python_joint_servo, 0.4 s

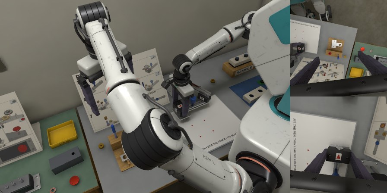R joints 113 12 -116 90 -67 71 -2, 458 -30 92, 0 0 -100, 94 -33 0, 72. L joints 151 30 -134 65 137 -107 22, 463 292 408, 0 0 -100, 0 100 0, 128. Torso joints 306. Base. Camera 32 523 888, 54 -44 -71, -69 -72 -8
right.servo_j([1.967, 0.217, -2.017, 1.573, -1.164, 1.239, -0.031])
right.gripper.move(0.072)
left.servo_j([2.638, 0.523, -2.346, 1.142, 2.392, -1.867, 0.381])
left.gripper.move(0.128)
torso.move(0.306)
base.move(0.000, 0.000, 0.000)

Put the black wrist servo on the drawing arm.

right.servo_j([1.951, 0.215, -2.028, 1.574, -1.179, 1.222, -0.027])
right.gripper.move(0.062)
